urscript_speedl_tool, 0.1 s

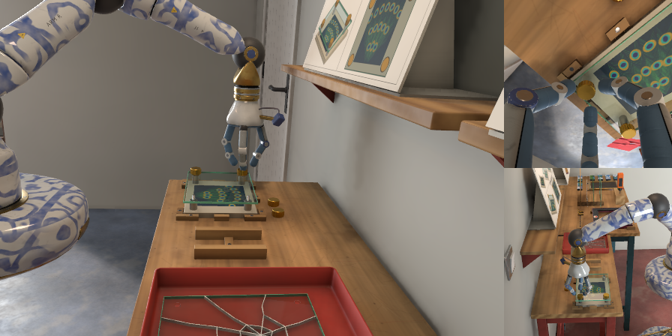R -5 272 951, 0 100 0, -90 0 -43, 33, tips 0 -25 147, 22 10 147, -19 15 146. Base. Camera 342, 2 29 96, 100 -6 0

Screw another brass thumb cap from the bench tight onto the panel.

speedl(in_tool([0.099, 0.016, -0.016, 0.04, 0.04, -1.94]), a=5)
rq_move(179)
set_thumb([0.000, 0.000, 0.000])
set_index([-0.003, 0.011, -0.001])
set_middle([0.000, 0.000, 0.000])
set_base([0.000, 0.000, 0.00])
